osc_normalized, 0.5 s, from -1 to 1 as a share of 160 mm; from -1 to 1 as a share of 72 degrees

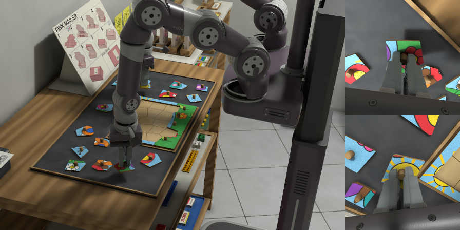R 521 -179 61, 0 0 -100, -71 71 0, 10. L 380 341 60, 4 -2 -100, 86 51 2, 10. Base. Camera -156 1605 1041, 25 -82 -51, -95 -32 4

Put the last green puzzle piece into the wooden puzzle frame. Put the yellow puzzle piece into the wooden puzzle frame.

[-0.001, 0.002, 0.001, 0.000, 0.000, 0.000, 0.99, -0.050, -0.354, 0.029, -0.007, 0.004, 0.368, 0.99, 0.000, 0.000, 0.000]
